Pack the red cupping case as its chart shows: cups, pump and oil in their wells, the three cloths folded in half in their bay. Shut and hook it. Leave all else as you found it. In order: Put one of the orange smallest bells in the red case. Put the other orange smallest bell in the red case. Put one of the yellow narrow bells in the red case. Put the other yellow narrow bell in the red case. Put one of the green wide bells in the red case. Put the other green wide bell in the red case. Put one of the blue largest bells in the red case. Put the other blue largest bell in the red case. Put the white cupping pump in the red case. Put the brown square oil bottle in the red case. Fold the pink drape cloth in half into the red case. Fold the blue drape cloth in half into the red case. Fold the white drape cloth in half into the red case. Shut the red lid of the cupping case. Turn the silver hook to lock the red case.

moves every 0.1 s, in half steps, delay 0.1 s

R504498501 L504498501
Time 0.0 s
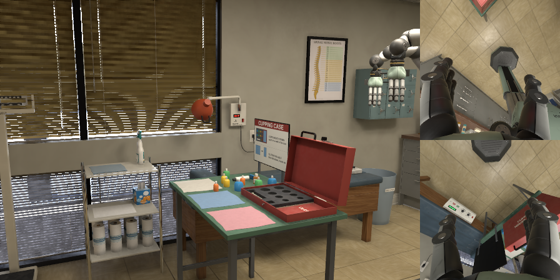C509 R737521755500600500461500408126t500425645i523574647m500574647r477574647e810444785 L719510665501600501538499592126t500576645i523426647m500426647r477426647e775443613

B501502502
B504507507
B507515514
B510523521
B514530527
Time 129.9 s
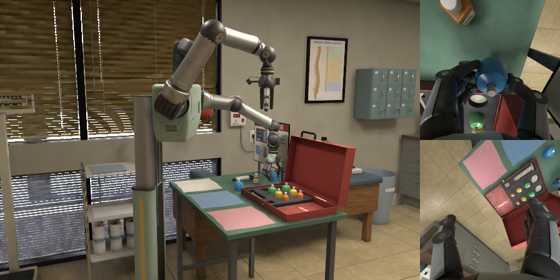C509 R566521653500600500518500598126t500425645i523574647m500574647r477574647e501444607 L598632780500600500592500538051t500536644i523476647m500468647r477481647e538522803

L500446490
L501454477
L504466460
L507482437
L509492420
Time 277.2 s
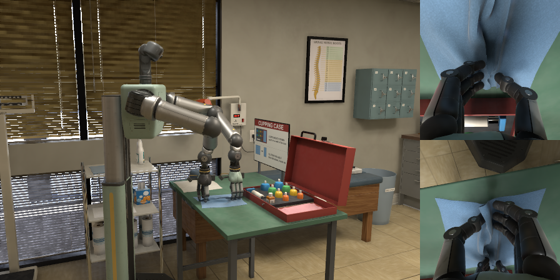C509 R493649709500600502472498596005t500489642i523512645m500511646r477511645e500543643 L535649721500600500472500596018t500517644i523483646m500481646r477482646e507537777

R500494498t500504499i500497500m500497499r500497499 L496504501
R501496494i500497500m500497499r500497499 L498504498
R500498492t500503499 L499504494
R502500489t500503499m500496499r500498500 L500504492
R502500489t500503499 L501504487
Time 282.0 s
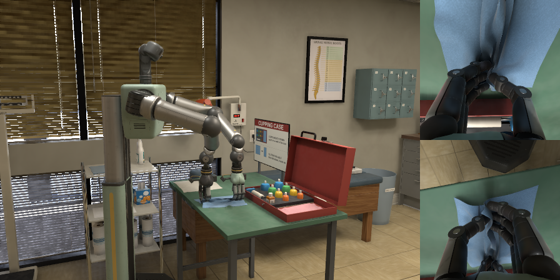C509 R495649701500600502472498596000t500493643i523504645m500510647r477504645e499541636 L537649714500600500472500596000t500507643i523493645m500489647r477494645e507538769

R498476498r500499499 L498476500m500507498
R498474500 L498472500t500494498
R498472500e506478501 L498472500
R500472500 L498472500i500502500e504480501
R498474500 L498472500
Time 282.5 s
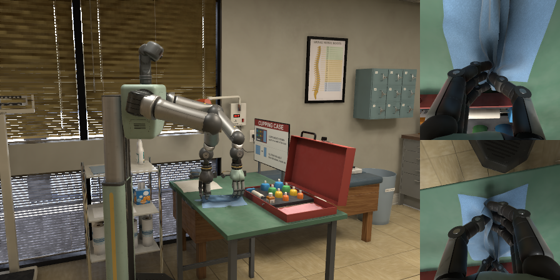C509 R495642701500600502472498596000t500493643i523504645m500510647r477503644e501536635 L537642713500600500472500596000t500506643i523494645m500489647r477495645e508534770

R500472500 L498470500t500494497m500508497r500501500
R500462498 L500462500500498500500
R502452498498498500500 L500454500
R502448498498496500500 L500446502500496500500i500502499
R501446496498496500500e506452501 L500444502
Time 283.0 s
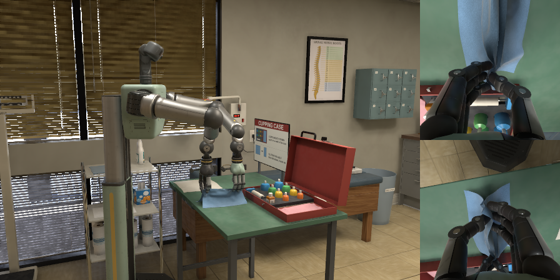C509 R496633701500600502471498596000t500493643i523504645m500510647r477503644e501531633 L538634713500600500471500596000t500506643i523495645m500489647r477496645e509529772

R501444496e507434503 L500442502500498500500e506458501
R503442495498496500500e504440499 L500444502500496500500e504446499
R503442495e501448494 L500444502e504452499
R503444495500498500500e498436500 L502442500500496502500e502456498
R501446496498496500500e497436503 L502446502e502452498
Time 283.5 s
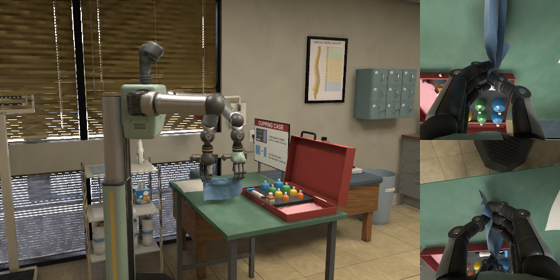C509 R497618700500600501468499595000t500493643i523504645m500510647r477503644e502516633 L538618714500600500468500595000t500506643i523495645m500489647r477496645e510517775

R501450496 L500450502500498500500e498458498
R501460496 L500458502500498500500e498468498
R500470498500498500500e496470501 L498470500e496476493
R498484500e497478507 L498484500502498500500
hold
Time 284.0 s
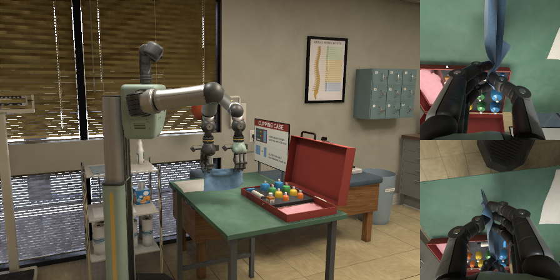C509 R498606699500600500466500594000t500493643i523504645m500510647r477503644e501503632 L539606714500600500466500594000t500506643i523495645m500489647r477496645e509506775

hold
hold
hold
L500498498
hold
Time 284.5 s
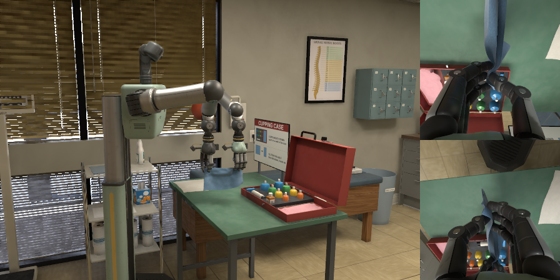C509 R498605699499600500465500594000t500493643i523504645m500510647r477503644e501502633 L539606714500600501465499594000t500506643i523495645m500489647r477496645e509506774

hold
L498500498
hold
L498498500
hold
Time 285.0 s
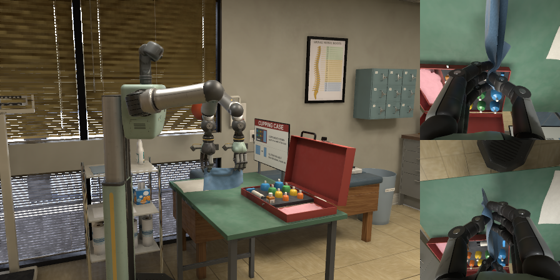C509 R498605699499600500465499594000t500493643i523504645m500510647r477503644e501502633 L539606713500600501465499594000t500506643i523495645m500489647r477496645e509506774

hold
hold
hold
hold
hold
hold
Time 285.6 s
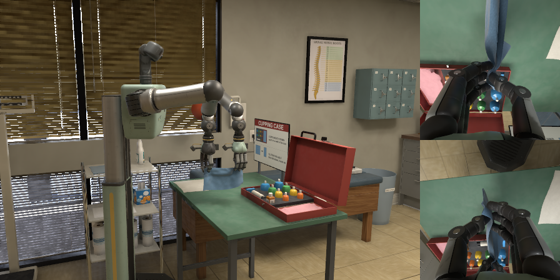C509 R498605699499600500465499594000t500493643i523504645m500510647r477503644e501502633 L539606713500600501465499594000t500506643i523495645m500489647r477496645e509506774

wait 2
R502496500 L500496502
R504494499 L502494502
R508490500498498498500 L507490503498498498500
R513486501 L511486504
R519482502498496498500 L516482507498496498500
R522480499 L518480508
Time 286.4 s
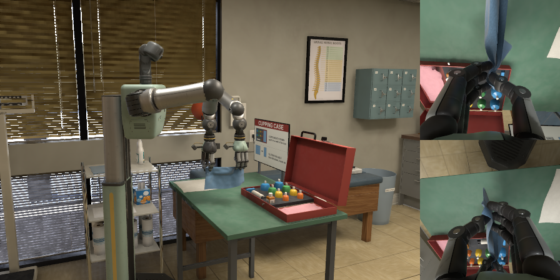C509 R500604699500600499464501593000t500493643i523504645m500510647r477503644e501501633 L541604714500600500464501593000t500506643i523495645m500489647r477496645e509505775

R524482499500496500500 L522482508498496500500
R529484500498496498500 L526484507498496500500
R535488501498494498500e498474517 L533486509498494498500
R543490501496492499500e497464523 L539488512497492497500
R549492502495490497500e498472527 L544492515497490497500
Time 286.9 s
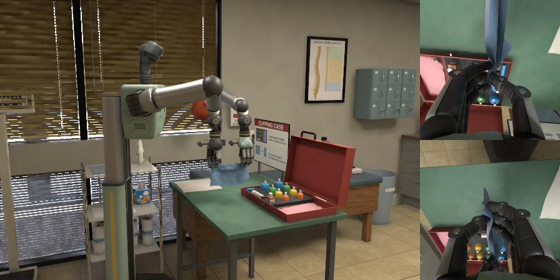C509 R509599698501600498460502592000t500493643i523504645m500510647r477503644e500496634 L549600716501600497460503592000t500506643i523495645m500489647r477496645e509504775

R552494503495490497500 L546494515495490497500
R555494500495492497500 L548496514495492497500
R555494498497492497500 L548496514495492497500
R553494499497490497500 L548496512495490497500
R551494499495490497500 L546494513497492497500
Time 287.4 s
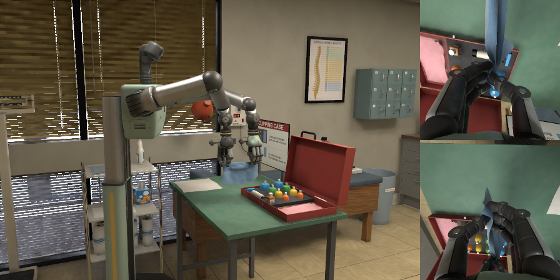C509 R526598699504600494452507587000t500493643i523504645m500510647r477504644e501492642 L564598720504600493452508587000t500506643i523495645m500489647r477496645e509505773

R547494500495492497500 L541494512498492498500
R539496502498494498500 L535496511498492498500
R527498500500496498500 L524498509
R516498499 L513496505500498498500
R504496499500498498500 L502496502
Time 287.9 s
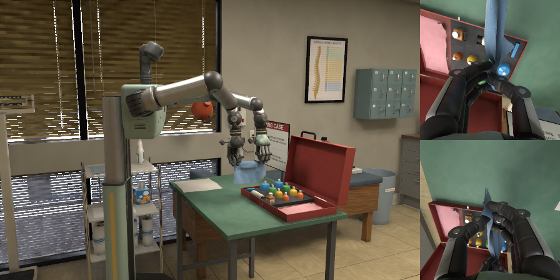C509 R537597699506599491446510584000t500493643i523504645m500510647r477504644e501492646 L574598723505599491447510584000t500506643i523495645m500489647r477496645e509507768

L498498500
hold
hold
hold
hold
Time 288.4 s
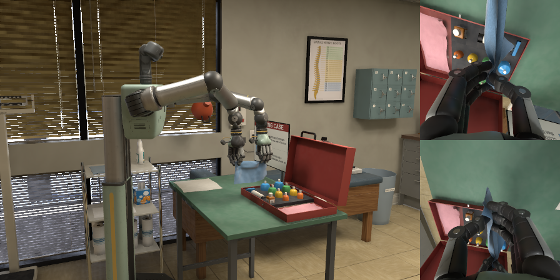C509 R537597699506599491446511583000t500493643i523504645m500510647r477504645e501492647 L575597723506599491446511584000t500506643i523495645m500489647r477496645e509507768

R498500498 B501500499
B506499498
B513497495
B521495492
B527493489
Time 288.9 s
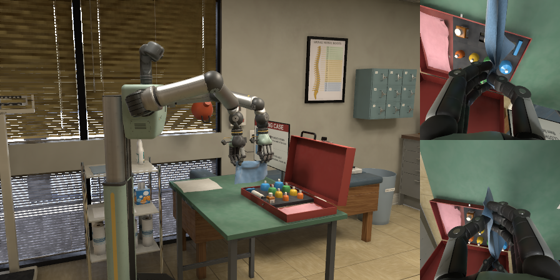C509 R539597697507599491447511584000t500493643i523504645m500510647r477504645e503492645 L577597721506599491447511584000t500506643i523495645m500489647r477496645e512507767

B533492487
B539491485
B542490484
B545489483
R496496499 B547488481
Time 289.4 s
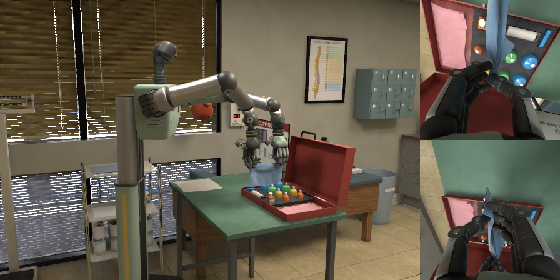C509 R560597683506599491452511587000t500493643i523504645m500510647r477504645e522492631 L599598704505599491452511587000t500506643i523495645m500489647r477496645e539507752

B548488481
B548488481
B547488481
B544489482
B540491484
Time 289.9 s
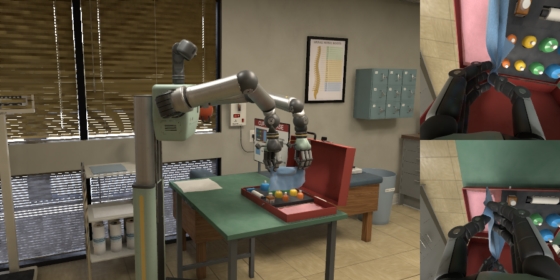C509 R581597665505599490457511590000t500493643i523504645m500510647r477504645e538492618 L621598684505599491458510590000t500506643i523495645m500489647r477496645e562507738

B536492486
B530493488
B524494491
B517496493
B510497496
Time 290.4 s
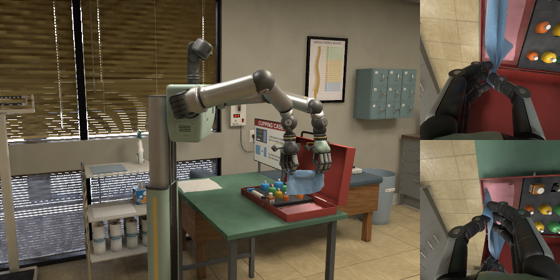C509 R597597650504599490462511592000t500493643i523504645m500510647r477504645e552492605 L639598667504599490463510592000t500506643i523495645m500489647r477496645e583507723

hold
hold
hold
hold
hold
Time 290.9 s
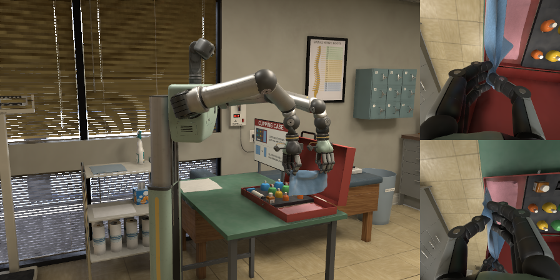C509 R598597649505599490463511592000t500493643i523504645m500510647r477504645e553492604 L639597665504599490463511592000t500506643i523495645m500489647r477496645e584507722

hold
hold
hold
hold
hold
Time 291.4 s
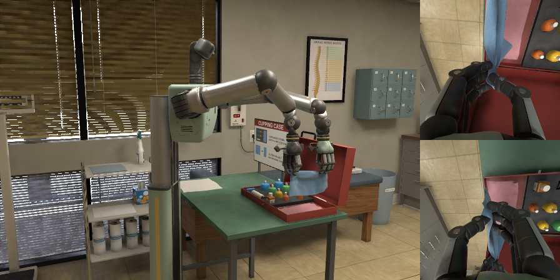C509 R598597648504599490463511592000t500493643i523504645m500510647r477504645e553492604 L640597665504599490463511592000t500506643i523495645m500489647r477496645e584507722

hold
hold
hold
hold
hold
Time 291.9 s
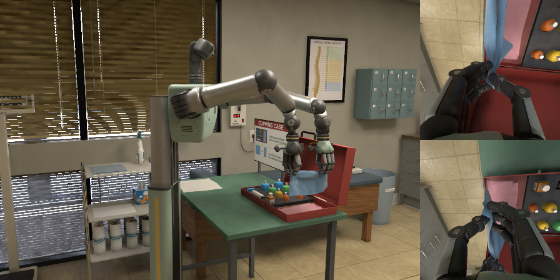C509 R598597648504599490463511592000t500493643i523504645m500510647r477504645e553492604 L640597665504599490463511592000t500506643i523495645m500489647r477496645e584507722

hold
hold
hold
hold
hold
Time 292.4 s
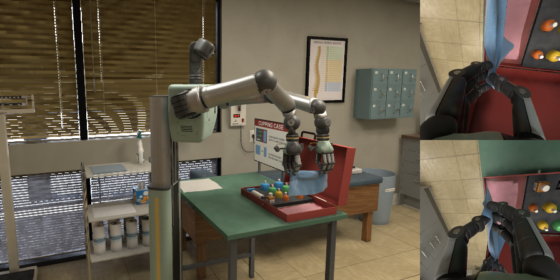C509 R598597648504599490463511592000t500493643i523504645m500510647r477504645e553492604 L640597665504599490463511592000t500506643i523495645m500489647r477496645e584507722

hold
hold
L496498501
R498500498
R499502496498500498500 L497502497498500498500
R500504490495500497500 L500506490495500497500
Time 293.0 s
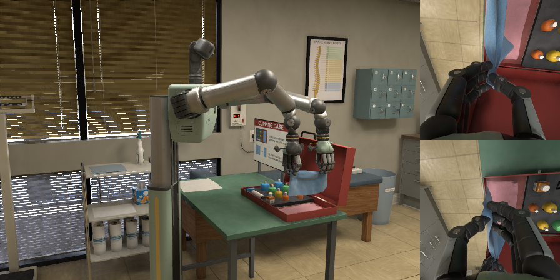C509 R598597648504599490463511592000t500493643i523504645m500510647r477504645e553492604 L640597665504599490463511592000t500506643i523495645m500489647r477496645e584507722

R504510483491500498500 L502510483491500496500
R507516476489500496500 L505516476487500495500
R508520470484500493500 L509520474485498495500
R509522467482500494500 L509522467484498493500
R509524465482500494500 L509522467484500491500
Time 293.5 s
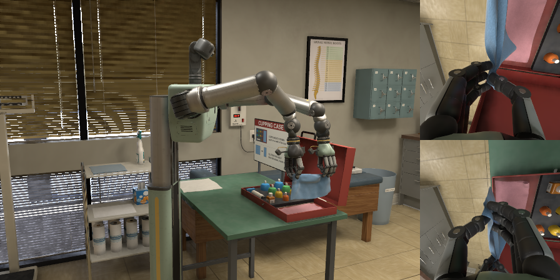C509 R601602642508597479463522590000t500493643i523504645m500510647r477504645e554494608 L642602659508598480463522590000t500506643i523495645m500488647r477496645e585513725

R509524465484500493500 L507522468482500494500
R510524469484500491500 L508524470482500494500t500494497
R507526474484498493500 L507528476484500493500
R502530483489500496500 L502530483489500494500
R501534487493500497500 L500534490491500496500
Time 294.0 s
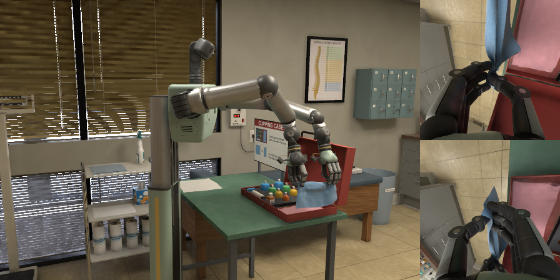C509 R604609633514593465464537586000t500493643i523504645m500510647r477504645e556499612 L645609650514593466465537586000t500506643i523495645m500488647r477496645e585521728

R501536494495500497500 L501534494
R500536498495500497500 L498536498496500499500
R495536503 L495536503496500499500
R493532508498500498500 L494532510495500497500
R493528514e505524523 L491528514
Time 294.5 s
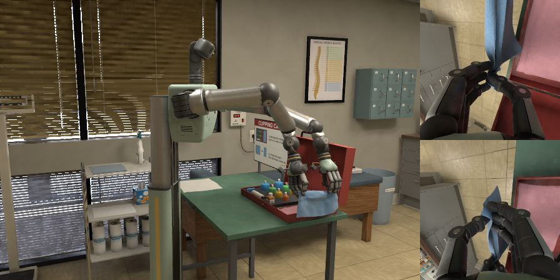C509 R604619632515591462465541584000t500493643i523504645m500510647r477504644e558507616 L645620649516591461466542584000t500506643i523495645m500488647r477496645e585528729

R490524519e504516526 L488524521500500500500
R487522525e503518522 L487522525
R485520526502500500500 L486520528502500500500
R486520528 L486520528502500502500
R485518526502500500500 L486518528e501500512
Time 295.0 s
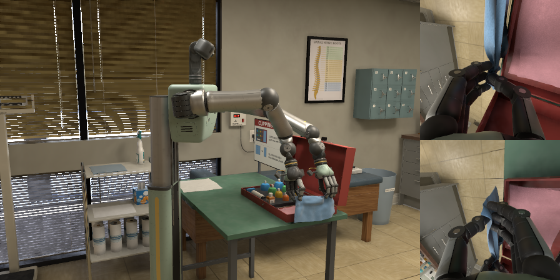C509 R602626639516591462465541584000t500493643i523504645m500510647r477504644e559512622 L643627656516591462466541584000t500506643i523495645m500488647r477496645e585531736

R486516528504500501500 L486514528504500501500e502500508
R487514527505500503500e503528503 L487512527504500501500
R486514528505500503500e503534497 L485512526505500503500
R487512523506500501500 L487510525507500503500
R485512526506500501500 L487510527507500503500
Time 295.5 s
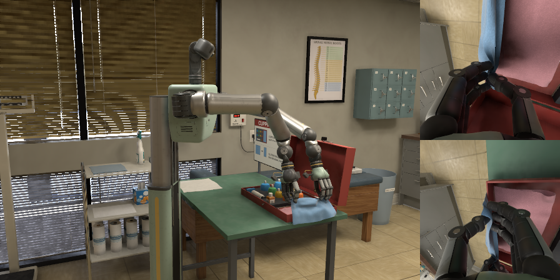C509 R598631647514593465465538586000t500493643i523504645m500510647r477504644e559518623 L640631663514593465465538586000t500506643i523495645m500488647r477496645e585531741

R487510525505500503500 L485510526504500501500
R487512525505500503500 L485512526504500501500e498498502
R490508521504500501500 L488508521504500501500e498498498
R492506512 L492504512
R493504506 L493504508502500502500
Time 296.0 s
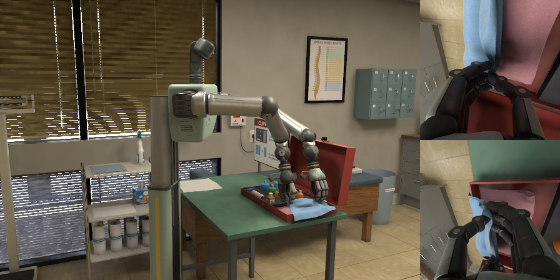C509 R596634653512594469464533587000t500493643i523504645m500510647r477504644e559520626 L637634670513594469464533587000t500506643i523495645m500488647r477496645e585531744

R496500501502500500500
hold
hold
hold
hold
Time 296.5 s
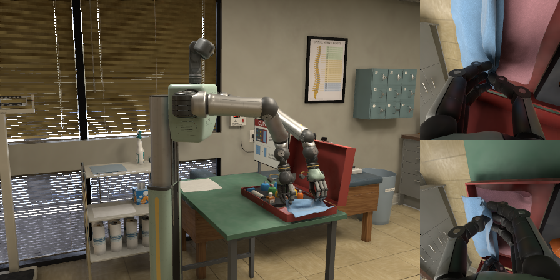C509 R596635654512595470464533588000t500493643i523504645m500510647r477504644e559520625 L637635671512595470464533587000t500506643i523495645m500488647r477496645e585531744

hold
R496496499
L497496497
hold
hold
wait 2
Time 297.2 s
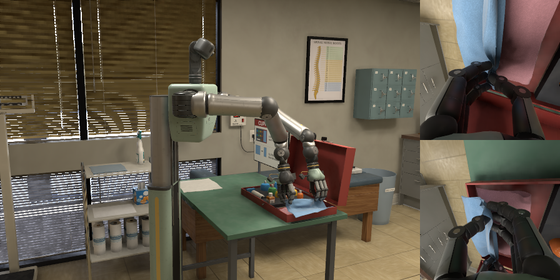C509 R595634654512595470464533588000t500493643i523504645m500510647r477504644e559519625 L637635670512595470464533587000t500506643i523495645m500488647r477496645e585531743

hold
L496498501
hold
hold
R497500503 L497500503
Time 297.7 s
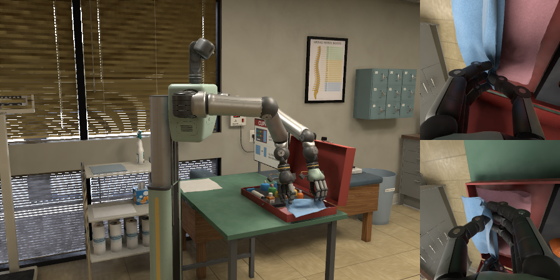C509 R595634654512595470464533588000t500493643i523504645m500510647r477504644e559519625 L637635671512595470464533587000t500506643i523495645m500488647r477496645e585531744

R493502508502500502500 L494502510502500500500
R491504514505500503500 L491504514504500501500
R490506519507500503500 L490504519507500503500
R488506521509498502500 L489506523507500503500
R486508521509500504500 L489506523507500503500
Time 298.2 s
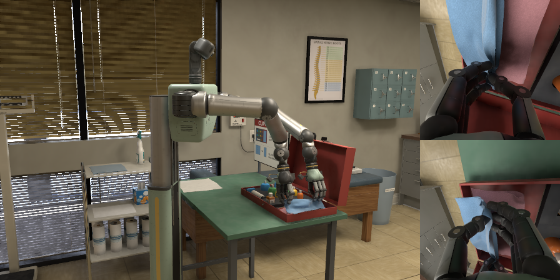C509 R594636657511596474464528589000t500493643i523504645m500510647r477504644e559521625 L635636674511596473464529588000t500506643i523495645m500488647r477496645e585531745

R487508523509500504500 L487506523507500503500
R489508523509500502500 L487506523507500503500
R488508521509500502500 L489508523507500503500
R489510517509500502500 L491510516506500501500
R492512510507500503500 L492512512504500501500
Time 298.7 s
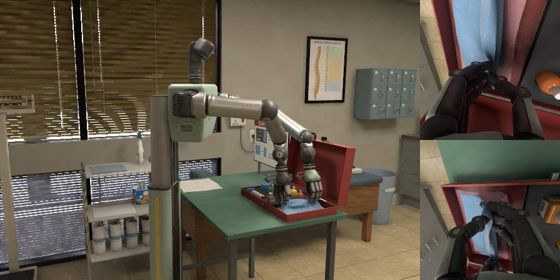C509 R592638663508598481463521590000t500493643i523504645m500510647r477504644e559523625 L633638680509597478463523590000t500506643i523495645m500488647r477496645e585531746

R495514507505500503500 L493512508504500501500
R495516505504500501500e497522495 L495514505504500501500
R495516503504500501500e496526489 L497514503504500501500
R496514501504500501500e499526494 L496512501504500501500
R496510501e497520495 L496508501504500501500
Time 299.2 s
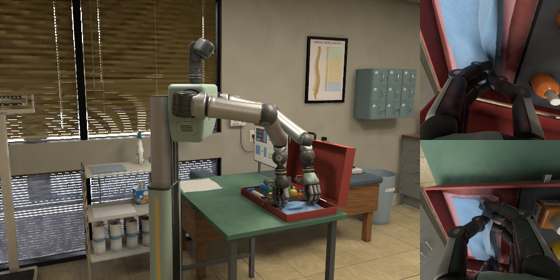C509 R590643666506599485462516591000t500493643i523504645m500510647r477504644e558528623 L632643683508598482463519591000t500506643i523495645m500488647r477496645e585533745

R496506501 L496504501
R498502500502500500500
hold
hold
hold
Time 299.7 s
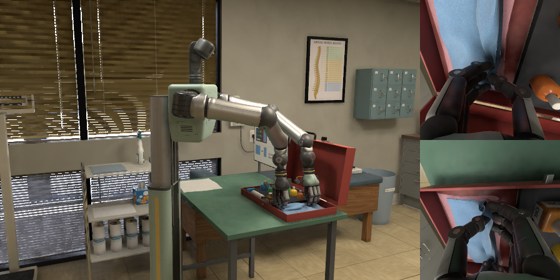C509 R590645666506599487462514591000t500493643i523504645m500510647r477504644e558530622 L631644683507598484462517591000t500506643i523495645m500488647r477496645e585534743

R498498498502500502500r500499500 L498498498504500501500
R498496498507500503500t500501499i500504501m500497498r500503501 L498498498507500503500t500499499i500497500m500504498r500496500
R498496498509500504500t500492502i500512502m500505500r500511502 L498498498509500504500t500510501i500489501m500496499r500488501
R497498497509500504500t500486502i500516502m500510500r500516502 L498498498509500504500t500516502i500484502m500490500r500483502
R498498498509500504500t500485502i500514501m500511500r500514501 L496498501509500504500t500517502m500489500r500485502
R498498498509500504500 L496498501509500504500t500511501r500491501
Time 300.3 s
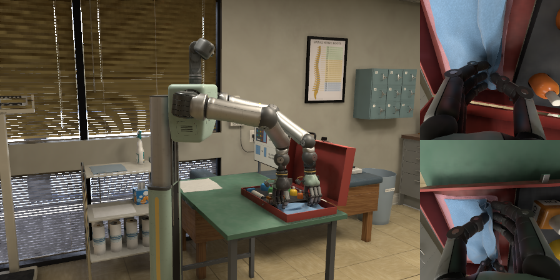C509 R590645666502600493462507592013t500485644i523515646m500516647r477515646e558530618 L631644683504599491462510592015t500516644i523484646m500483647r477484646e584534736

R498498500509500504500t500495500 L498496500509500502500
R498498498509500502500t500498500i500501500m500501500 L498496500509500502500m500499500
L498498498i500499500
hold
hold
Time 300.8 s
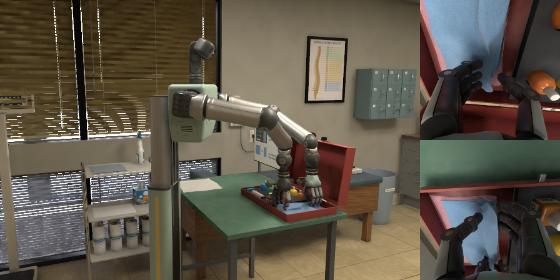C509 R590644666500600500462500592026t500478645i523521647m500521646r477521646e557531614 L632644683501600497462503592028t500523645i523478647m500478647r477478647e584534730

hold
R498498500502502502500 L496496501502500502500
R498496500 L496496501504500501500
R496496501504500501500 L495496503509502502500
R496494501507500503500 L495496507511500504500
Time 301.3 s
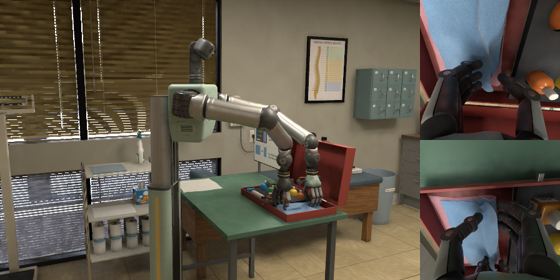C509 R590644667499600501462499593026t500478645i523521647m500521646r477521646e557531614 L631644684501600498462502592028t500523645i523478647m500478647r477478647e584534729

R497494503509500504500 L493496506513500505500
R497492505509500504500 L493496508518500506500
R495492505511500504500 L493492508518500508500
R495488505511500504500 L491486508518500506500e468520419
R493484506509500502500 L490482508513500503500e479510451
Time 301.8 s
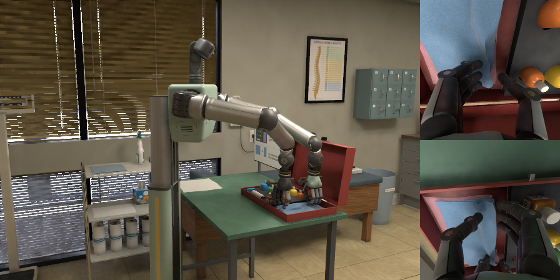C509 R590643668496600509462490592026t500478645i523521647m500521646r477521646e556531610 L631643686495599512462487592028t500523645i523478647m500478647r477478647e580537714

R495478507507500503500 L490476510509500502500e491496477
R494472510505500503500 L490472512507500503500
R493466508504500501500 L490468512
R494460501500500500500 L489460506498500498500
R495452497493500497500 L490452502491500496500
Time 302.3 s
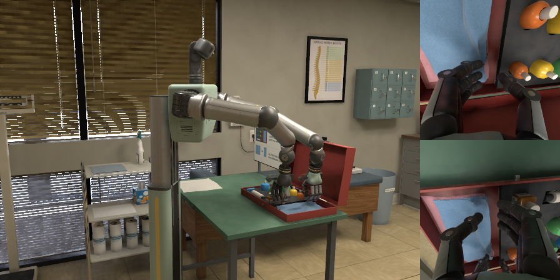C509 R588636670494599515463483591026t500478645i523521647m500521646r477521646e556527605 L629636688492598519463479590028t500523645i523478647m500478647r477478647e581531714

R494448499489500496500 L493444495487500495500
R495448497489500496500 L494444493487500495500
R495450495491500496500 L496446491487500495500
R494458493493500497500e503466505 L496454491489500496500
R497470495496500499500 L496468493491500498500
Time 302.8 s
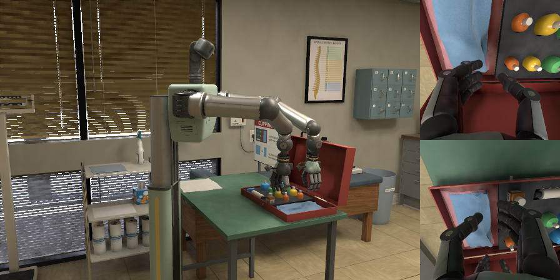C509 R588622669497600507462492592026t500478645i523521647m500521646r477521646e557517605 L629622686497600508462492592028t500523645i523478647m500478647r477478647e586519731

R497482497496500499500 L497482495
hold
L496496499
R498498498
hold
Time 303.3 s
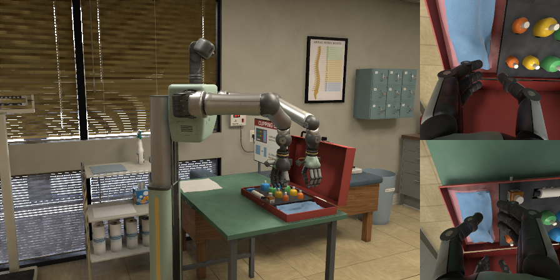C509 R588619668498600505462495593026t500478645i523521647m500521646r477521646e557515606 L628619685498600505462494592028t500523645i523478647m500478647r477478647e586518733

hold
B494501502
B482503505
B470504509
B459506513
B450507516
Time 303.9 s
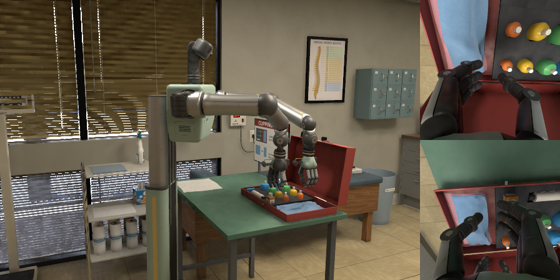C509 R580619673497600505461494592026t500478645i523521647m500521646r477521646e548515612 L620619691497600506461494592028t500523645i523478647m500478647r477478647e574517741

B443508517
B439508518
B437509520
B439509520
B442508518
